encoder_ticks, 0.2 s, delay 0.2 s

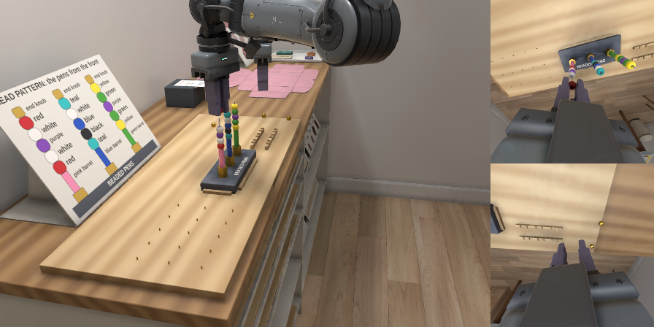R joints -2 48 -27 101 -70 -46 89, 301 -333 149, 0 0 -100, 22 -98 0, 26. L joints -1 8 -47 103 36 -98 -16, 327 45 202, 0 0 -100, -46 -89 0, 15. Torso joints 746. Base. Camera 65 935 502, 21 -88 -42, -98 -21 -4
2029,2598,1740,3193,1252,1521,3065,26,2040,2135,1516,3214,2456,932,1865,15,746,0,0,2048

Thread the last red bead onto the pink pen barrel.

2029,2598,1740,3193,1252,1521,3065,26,2018,2110,1545,3169,2447,985,1842,11,746,0,0,2048
